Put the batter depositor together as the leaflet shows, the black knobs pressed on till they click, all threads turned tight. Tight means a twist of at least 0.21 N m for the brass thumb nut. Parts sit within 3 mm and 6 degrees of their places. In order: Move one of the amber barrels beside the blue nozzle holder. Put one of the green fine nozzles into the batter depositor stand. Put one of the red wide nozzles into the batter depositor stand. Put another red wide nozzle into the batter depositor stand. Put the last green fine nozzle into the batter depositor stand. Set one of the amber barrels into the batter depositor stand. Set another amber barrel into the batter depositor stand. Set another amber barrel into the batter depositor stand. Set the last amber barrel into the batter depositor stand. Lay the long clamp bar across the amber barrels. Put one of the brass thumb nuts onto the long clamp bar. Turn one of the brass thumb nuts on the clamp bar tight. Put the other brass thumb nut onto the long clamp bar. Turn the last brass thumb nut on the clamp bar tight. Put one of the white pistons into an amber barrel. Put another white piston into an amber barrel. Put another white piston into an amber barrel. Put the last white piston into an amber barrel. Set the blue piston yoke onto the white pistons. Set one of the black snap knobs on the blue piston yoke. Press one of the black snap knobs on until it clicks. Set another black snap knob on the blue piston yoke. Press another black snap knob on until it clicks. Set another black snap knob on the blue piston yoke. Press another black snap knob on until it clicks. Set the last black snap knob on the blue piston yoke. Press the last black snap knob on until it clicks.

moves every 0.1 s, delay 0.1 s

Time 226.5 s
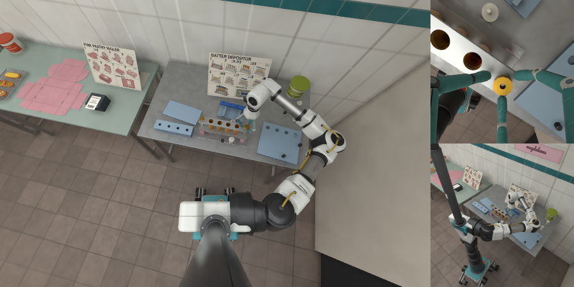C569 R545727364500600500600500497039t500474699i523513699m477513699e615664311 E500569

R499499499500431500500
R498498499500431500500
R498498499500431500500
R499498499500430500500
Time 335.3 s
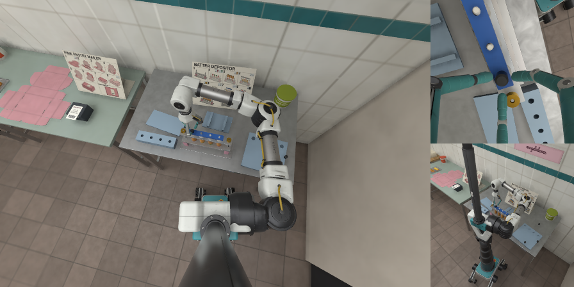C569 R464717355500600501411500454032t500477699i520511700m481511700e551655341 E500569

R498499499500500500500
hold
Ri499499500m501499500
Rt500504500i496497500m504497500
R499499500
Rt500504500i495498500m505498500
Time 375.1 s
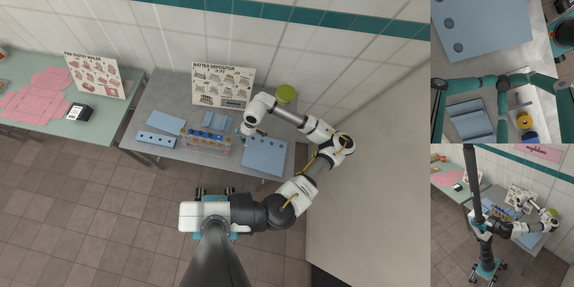C569 R536723342500600499411500454016t500486698i513509699m488507699e617660310 E500569

R430484510
R433490509
R444496507501500501500
R459500505
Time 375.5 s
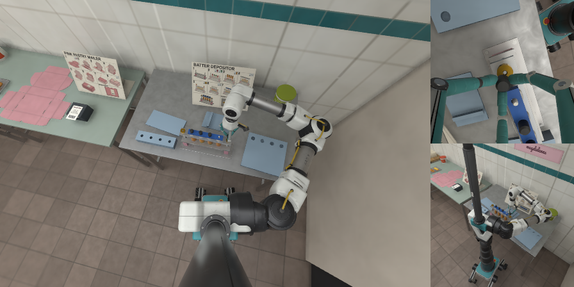C569 R514717345500600499411500454016t500486698i513509699m488507699e598658326 E500569

R476501502
R488500500500500501500
hold
R498499499500500501500
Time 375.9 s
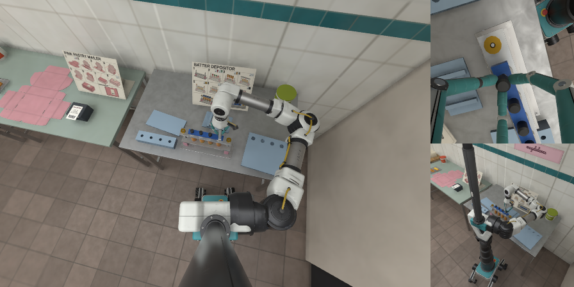C569 R504717347500600500411500454016t500486698i513509699m488507699e590659331 E500569

hold
Ri478487490m522488490
hold
hold
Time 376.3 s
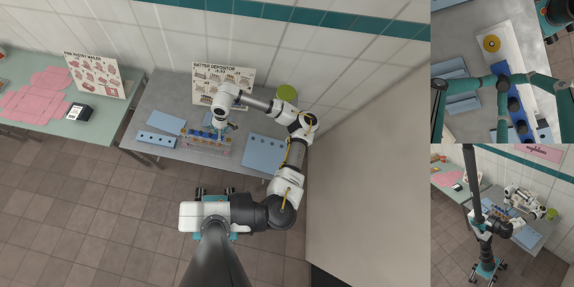C569 R504717347499600499411499454016t500486698i513508699m488507699e590659331 E500569

R500500499
hold
hold
hold
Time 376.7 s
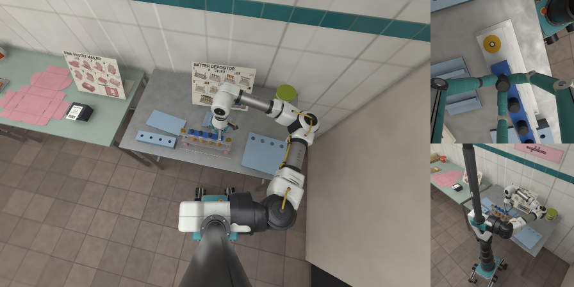C569 R504717347499600500411499454016t500486698i514508699m488507699e590659330 E500569

hold
R499500498
R499503498
R499505497
R499506498500500501500
R499506498
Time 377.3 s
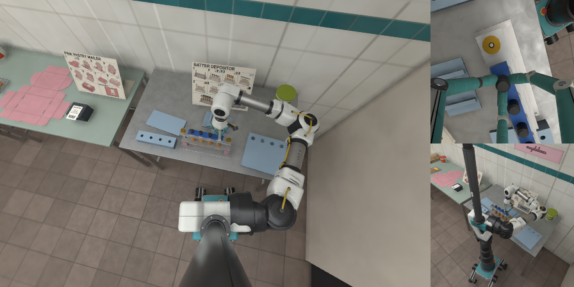C569 R504719347499600499411499454016t500486698i514508699m488507699e591660330 E500569

R499507499
R499506499t500511496i483491493m517491493
R499505499t500504499i494497498m506497498
Rt500499500i501500500m499500500
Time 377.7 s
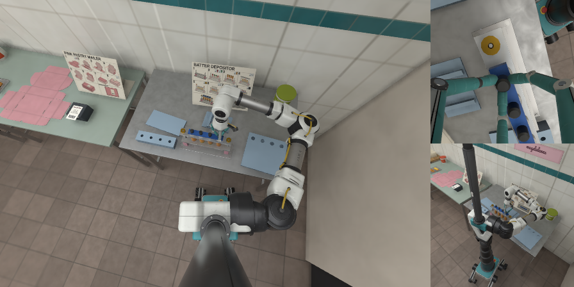C569 R504721347498600499411498454017t500486698i514508699m488507699e591661330 E500569

Rt500499500i501500500m499500500
R499499498t500498500i501501500m499500500
Rt500498500i502501500m499501500
Rt500497500i503501500m498501500
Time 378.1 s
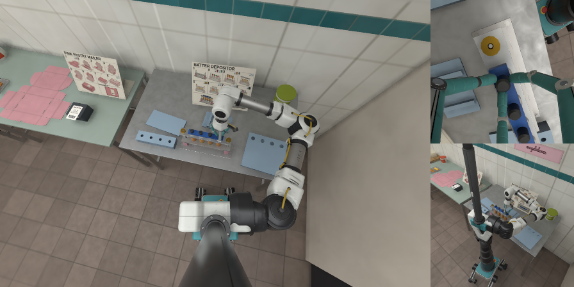C569 R504722346498600499411498454021t500484699i516510699m486508700e591661330 E500569

Rt500498500i501501500
Rm497502500
Rt500498500i500500501
Rt500498501m498501500
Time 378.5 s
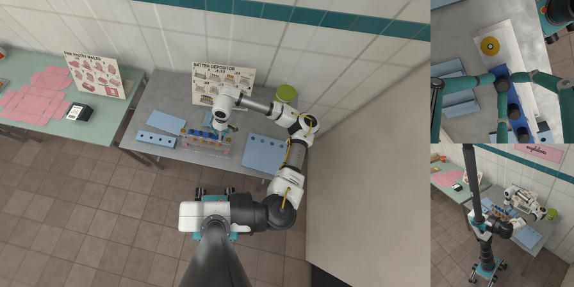C569 R504722346498600499411498454027t500481699i517511699m483510700e591661330 E500569

R499497499i501500500
R499494499
R499492499
R498491499
R498491499500500499500t500499500
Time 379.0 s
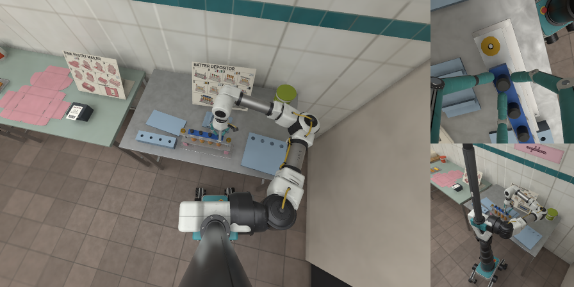C569 R504720346498600499411498454029t500479700i518511699m482510700e591661330 E500569

R498491499
R498491498501500498500
R498492498501500498500
R498494498
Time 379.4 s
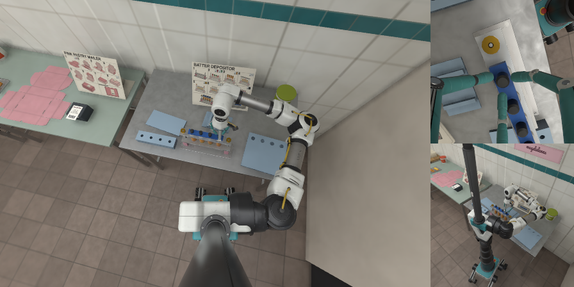C569 R504718346499600499411499454030t500478700i518511699m482510700e591659330 E500569

hold
R498498499500500499500
hold
hold
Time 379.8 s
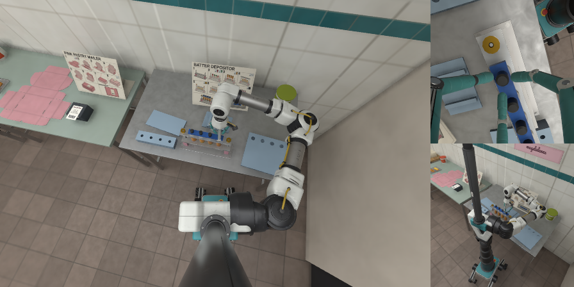C569 R504717346500600500411500454030t500478700i518511699m482510700e590658331 E500569

hold
Rt500506500i496498500m505497500
R498500499
Rt500506500i496498500m505497500
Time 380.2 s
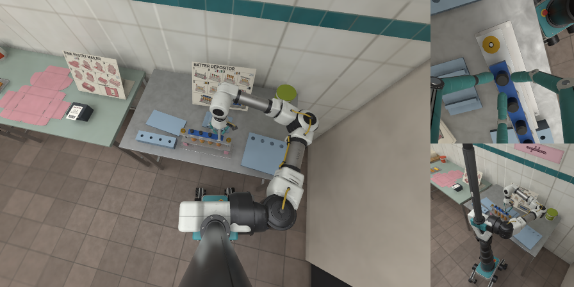C569 R504717346500600500411500454027t500480700i517510699m483510700e589658331 E500569

Rt500506500i496498500m505497500
Rt500505500i496498500m505497500
R499500498t500506500i496497500m505497500
R499503498t500506500i496497500m505497500
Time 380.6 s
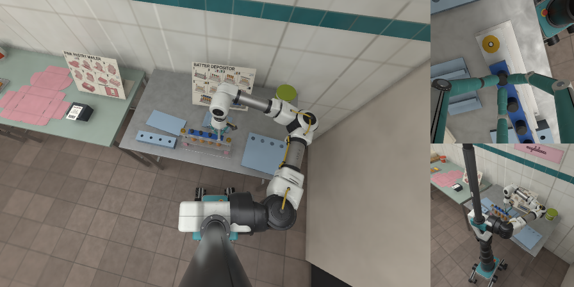C569 R503717346500600500411500454012t500489700i512507699m490506700e589658331 E500569

R499507498t500506500i496498500m505497500e504502498
R499509499t500505500i496498500m505497500e504502498
R499510499i496498500
Ri496497500
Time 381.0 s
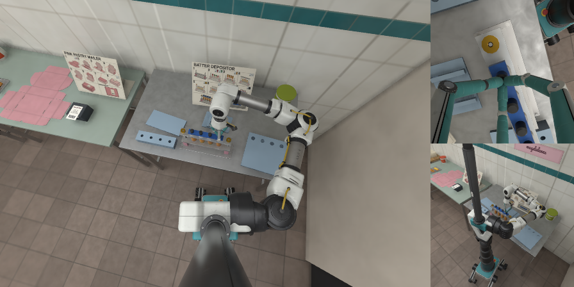C569 R503718346500600500411500454000t500495700i507505699m495504700e589658331 E500569

R499508499i496497500
R499502499t500511496i488493495m513492495
R499496499499500500500t500521491i476486488m525485487
R500495499t500529486i467481480m535479479
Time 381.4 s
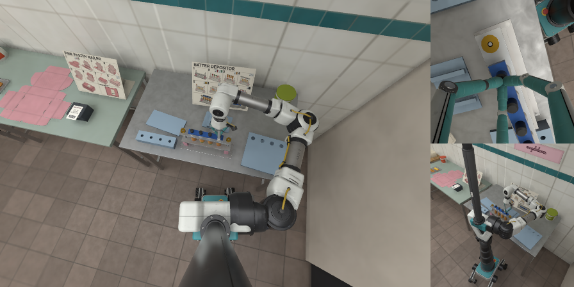C569 R503718347500600501411500454000t500495700i505503700m495503700e589658332 E500569

hold
hold
hold
R498498499
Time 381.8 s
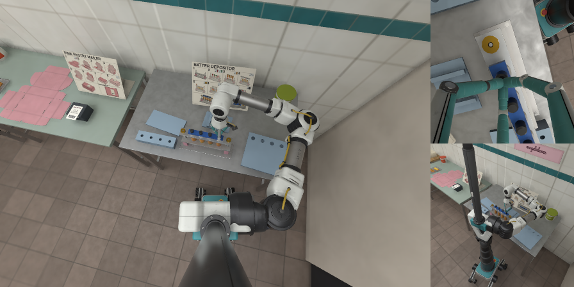C569 R504717346500600500411500454000t500497699i504503699m497503700e589658331 E500569

hold
hold
R499494498t500526488i469481482m533480480
R502489498501500500500t500511493i483489489m519488488
R513485496t500485499i509505498m492504498
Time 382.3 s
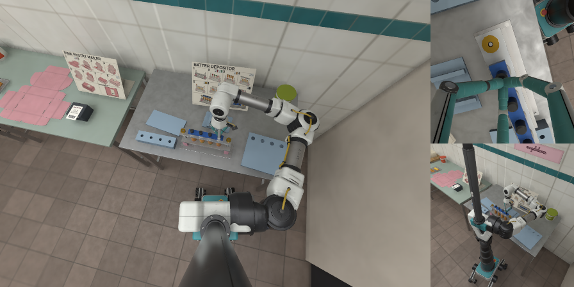C569 R503716346500600500411500454000t500497699i504503699m497504700e589657331 E500569

R527484493t500468501i527516501m472516501
R543486489t500467502i528518503m471518502
R554489487t500480501
R560491485t500494500i506503500m493503500
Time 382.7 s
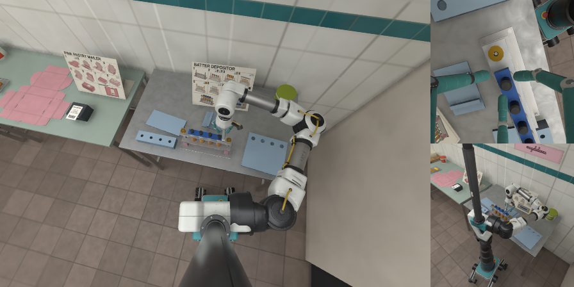C569 R511712345500600501411500454051t500467699i527516700m474516700e597655327 E500569

R562492485
R562492485t500501500
R561492485
R556492486i500499500m501499500
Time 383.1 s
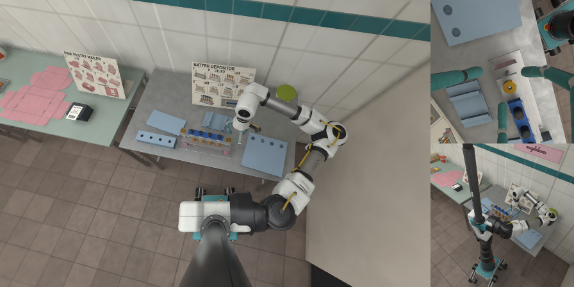C569 R531709340499600501411500454064t500461699i533520700m467519700e613655314 E500569

R549493487
R537495490
R525496493
R513498496
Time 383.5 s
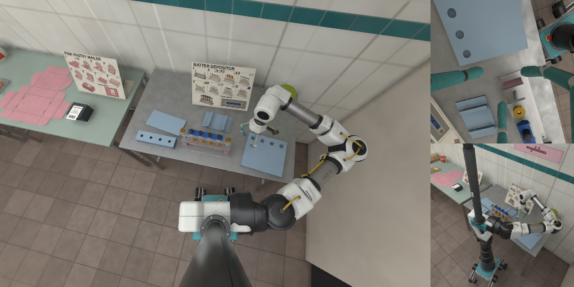C569 R547707337499600501411500454063t500462699i533519700m467519700e625654300 E500569

hold
hold
hold
hold
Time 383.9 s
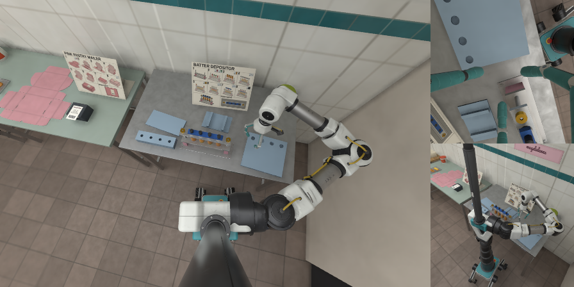C569 R551707336500600501411500454063t500462699i533519700m467519700e627654297 E500569

hold
hold
hold
hold
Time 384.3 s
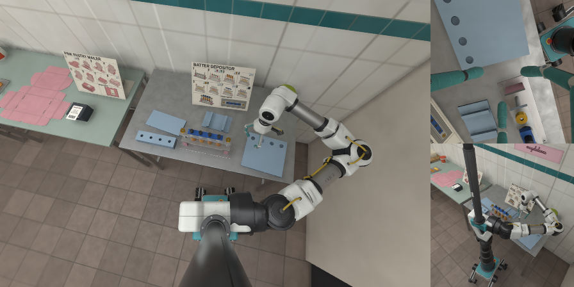C569 R551707336500600500411500454063t500462699i533519700m467519700e627654297 E500569

hold
hold
